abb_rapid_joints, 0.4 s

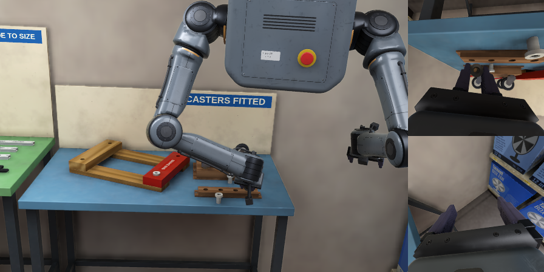R joints -46 14 -3 124 24 -33 -168, 315 -357 159, 70 -28 -65, -34 -94 4, 94. L joints -27 18 -69 98 68 -17 5, 185 73 66, 75 3 -66, 4 99 10, 27. Torso joints 606. Base. Camera -1250 47 761, 93 13 -34, 15 -99 5
T_ROB_R: MoveAbsJ [-45.5,14.1,-3.4,124.5,24.1,-33.4,-167.7], vmax, fine, tool0;
T_ROB_R: g_MoveTo 94.0;
T_ROB_L: MoveAbsJ [-27.2,18.1,-68.5,98.2,67.9,-17.0,4.6], vmax, fine, tool0;
T_ROB_L: g_MoveTo 27.4;
Set_torso [606.0];
Set_base [0.0,0.0,0.0];

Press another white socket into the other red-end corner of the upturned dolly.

T_ROB_R: MoveAbsJ [-45.5,14.1,-3.4,124.5,24.2,-33.4,-167.7], vmax, fine, tool0;
T_ROB_L: MoveAbsJ [-23.5,29.0,-67.0,113.1,69.2,-29.6,-24.9], vmax, fine, tool0;
T_ROB_L: g_MoveTo 0.9;
